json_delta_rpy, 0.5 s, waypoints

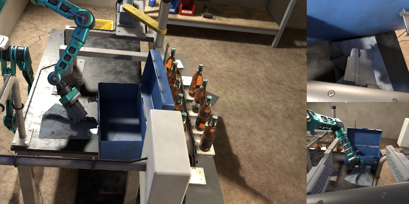R 350 -58 527, -8 99 -7, 96 9 26, 94. L 378 523 71, 36 65 -67, 93 -34 16, 2. Camera 1567 627 1177, -76 13 -64, 6 99 14

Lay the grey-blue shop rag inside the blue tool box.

{"right": {"position": {"x": 0.0, "y": 0.2, "z": 0.0}}, "left": {"position": {"x": 48.3, "y": 32.4, "z": -35.6}, "rotation": {"roll": -1.4, "pitch": -5.6, "yaw": -11.7}, "grip": 0.00}}
